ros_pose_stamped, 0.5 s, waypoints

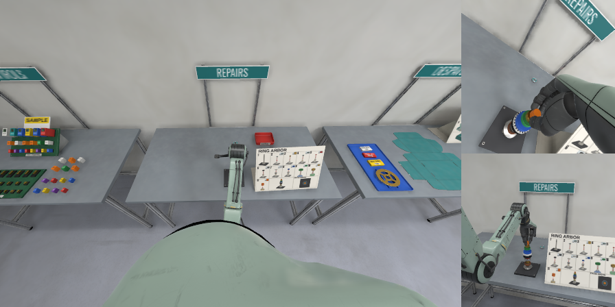R 623 -207 209, 0 0 -100, 92 -39 0, 12, tips 20 38 148, 31 70 149, 8 69 149, -14 52 67. Base. Head -17 51. Camera 102 -23 954, 60 -19 -78, -29 -96 0
pose: {position: {x: 0.6232, y: -0.2070, z: 0.2092}, orientation: {x: 0.832, y: 0.554, z: -0.001, w: 0.001}}
gripper: {position: 0.0118}
thumb: {thumb_x: 0.0199, thumb_y: 0.0385, thumb_z: 0.1484}
index: {index_x: 0.0310, index_y: 0.0696, index_z: 0.1494}
middle: {middle_x: 0.0081, middle_y: 0.0691, middle_z: 0.1493}
ring: {ring_x: -0.0138, ring_y: 0.0522, ring_z: 0.0671}
base: {forward: 0.0000, left: 0.0000, turn_left: 0.000}
head: {pan: -0.298, tilt: 0.888}

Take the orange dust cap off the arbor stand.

pose: {position: {x: 0.6246, y: -0.2065, z: 0.2166}, orientation: {x: 0.832, y: 0.555, z: -0.001, w: 0.001}}
gripper: {position: 0.0000}
thumb: {thumb_x: 0.0219, thumb_y: 0.0635, thumb_z: 0.1394}
index: {index_x: 0.0290, index_y: 0.0586, index_z: 0.1454}
middle: {middle_x: 0.0074, middle_y: 0.0597, middle_z: 0.1448}
base: {forward: -0.0001, left: 0.0000, turn_left: 0.000}
head: {pan: -0.316, tilt: 0.890}
